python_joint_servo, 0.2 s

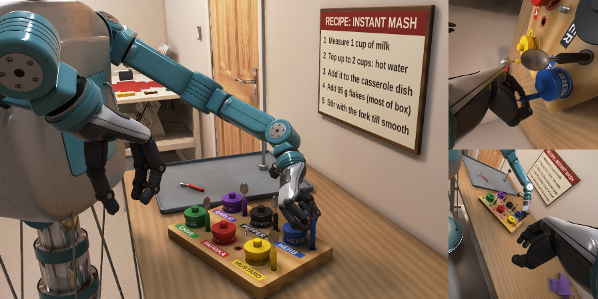R joints 80 90 -73 115 114 -62 -40, 378 -349 302, 0 1 -100, 50 87 0, 28, tips 15 26 125, 24 68 125, 6 69 125. L joints 59 13 -70 51 100 -37 -116, 610 14 84, 65 -20 -73, 34 94 4, 1, tips 18 -35 106, 19 -57 108, 6 -45 63. Torso joints 384. Base. Camera 632 -823 530, -23 92 -31, 97 23 -5
right.servo_j([1.393, 1.567, -1.276, 2.014, 1.990, -1.088, -0.695])
right.gripper.move(0.028)
right.move_thumb(0.015, 0.026, 0.125)
right.move_index(0.024, 0.068, 0.125)
right.move_middle(0.006, 0.069, 0.125)
left.servo_j([1.031, 0.235, -1.218, 0.896, 1.739, -0.641, -2.024])
left.gripper.move(0.001)
left.move_thumb(0.018, -0.035, 0.106)
left.move_index(0.019, -0.057, 0.108)
left.move_middle(0.006, -0.045, 0.063)
torso.move(0.384)
base.move(0.000, 0.000, 0.000)

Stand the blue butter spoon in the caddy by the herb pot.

right.move_thumb(0.015, 0.025, 0.125)
left.servo_j([1.021, 0.226, -1.209, 0.875, 1.747, -0.641, -2.050])
left.gripper.move(0.000)
left.move_thumb(0.018, -0.039, 0.105)
left.move_index(0.019, -0.053, 0.105)
